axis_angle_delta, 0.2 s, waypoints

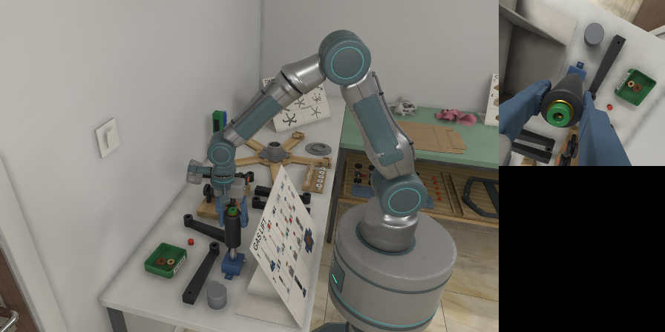R 517 -16 191, 0 0 -100, 99 -16 0, 51. Base. Camera 446 853 908, 0 -86 -52, -100 -1 1

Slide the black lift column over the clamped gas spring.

position: 0.0 0.0 -0.4; rotation: 0.14 0.99 0.00 0.1; gripper: 4.1
base: 0.0 0.0 0.0
